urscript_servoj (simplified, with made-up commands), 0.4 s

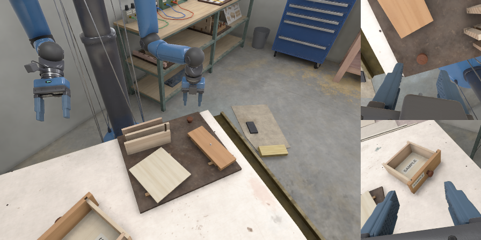R joints -12 -29 138 -25 -60 -151, 422 -228 1047, 79 -21 -58, -26 -97 0, 70. L joints 15 -5 110 0 -105 -44, 391 299 902, 0 0 -100, -49 -87 0, 54. Torso joints 778. Base. Camera 1039 -53 1511, -65 29 -70, 41 91 0
right: servoj([-0.2016, -0.5062, 2.4128, -0.4321, -1.0462, -2.6319])
right: rq_move(65)
left: servoj([0.2612, -0.0869, 1.9243, -0.0011, -1.8348, -0.7715])
left: rq_move(109)
set_torso([0.778])
set_base([0.000, 0.000, 0.0000])

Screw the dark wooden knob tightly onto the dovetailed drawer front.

right: servoj([-0.2018, -0.5045, 2.4106, -0.4324, -1.0470, -2.6316])
left: servoj([0.2668, -0.1001, 1.9001, -0.0023, -1.7992, -0.2846])
